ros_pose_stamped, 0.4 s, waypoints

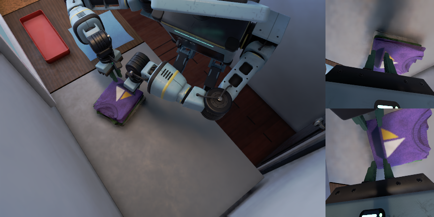R 388 -252 885, 2 24 -97, 100 -10 0, 20. L 401 -152 883, -2 -16 -99, 100 -9 0, 24. Base. Camera 833 185 1827, -39 -18 -90, -47 88 2
right_pose: {position: {x: 0.3877, y: -0.2524, z: 0.8845}, orientation: {x: -0.735, y: -0.667, z: -0.090, w: 0.083}}
right_gripper: {position: 0.0200}
left_pose: {position: {x: 0.4009, y: -0.1522, z: 0.8833}, orientation: {x: 0.737, y: 0.671, z: -0.061, w: 0.053}}
left_gripper: {position: 0.0242}
base: {forward: 0.0000, left: 0.0000, turn_left: 0.000}

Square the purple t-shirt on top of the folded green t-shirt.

right_pose: {position: {x: 0.4199, y: -0.2552, z: 0.9068}, orientation: {x: -0.735, y: -0.667, z: -0.091, w: 0.079}}
right_gripper: {position: 0.0240}
left_pose: {position: {x: 0.4315, y: -0.1545, z: 0.9051}, orientation: {x: 0.737, y: 0.670, z: -0.065, w: 0.061}}
base: {forward: 0.0001, left: 0.0001, turn_left: -0.001}
